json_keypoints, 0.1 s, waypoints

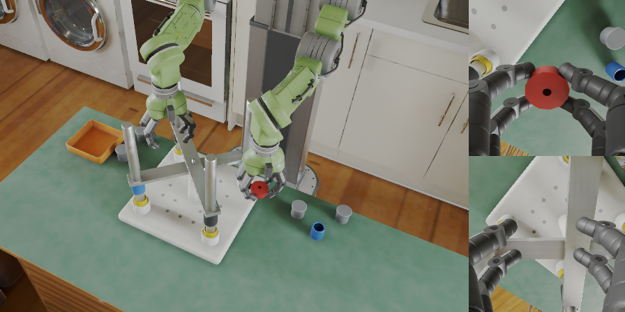R 561 -74 224, 0 -1 -100, -71 70 -1, 58, tips 18 -37 146, 18 37 147, -18 37 147, -18 -37 146. L 575 187 177, 0 -1 -100, -62 78 -1, 22, tips 19 19 145, 18 -19 145, -18 -18 145, -18 18 145. Base. Camera 1264 419 1081, -62 -27 -74, -44 90 4
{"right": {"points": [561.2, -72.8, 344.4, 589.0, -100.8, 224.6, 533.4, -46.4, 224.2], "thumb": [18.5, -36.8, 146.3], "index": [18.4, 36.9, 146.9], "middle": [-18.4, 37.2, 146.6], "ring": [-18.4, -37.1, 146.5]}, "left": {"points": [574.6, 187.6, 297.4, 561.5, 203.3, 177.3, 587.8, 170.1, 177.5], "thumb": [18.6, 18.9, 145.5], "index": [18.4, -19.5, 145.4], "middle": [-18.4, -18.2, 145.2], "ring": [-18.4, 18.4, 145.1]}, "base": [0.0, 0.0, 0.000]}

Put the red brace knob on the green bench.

{"right": {"points": [563.0, -10.8, 333.2, 591.2, -38.2, 213.3, 535.3, 16.5, 213.2], "thumb": [18.4, -36.6, 146.3], "index": [18.4, 37.3, 146.9], "middle": [-18.4, 37.6, 146.2], "ring": [-18.4, -37.0, 146.5]}, "left": {"points": [579.6, 259.3, 259.3, 573.8, 271.9, 139.3, 584.5, 245.7, 139.4], "thumb": [17.8, 9.2, 141.6], "index": [19.4, -2.8, 139.5], "middle": [-17.4, -5.6, 140.7], "ring": [-17.4, 4.3, 140.0]}, "base": [-0.2, -0.1, 0.000]}
